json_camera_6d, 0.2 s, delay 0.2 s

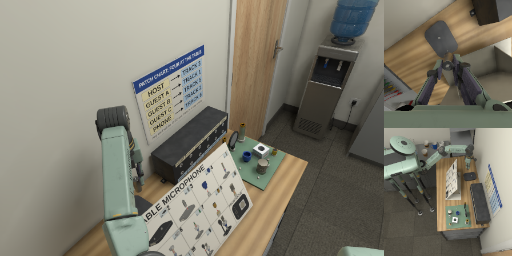R -187 168 726, 5 77 64, 92 -29 27, 22. Base. Camera 828, -6 -77 -64
{"arm": {"position": [-0.187, 0.168, 0.726], "rotation": [-0.394, -0.572, 0.719, 0.918, -0.289, 0.273], "gripper": 0.022}, "base": [0.000, 0.000, 0.000]}

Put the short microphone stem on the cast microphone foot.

{"arm": {"position": [-0.187, 0.168, 0.726], "rotation": [-0.394, -0.572, 0.719, 0.918, -0.289, 0.273], "gripper": 0.013}, "base": [0.015, 0.030, -0.024]}
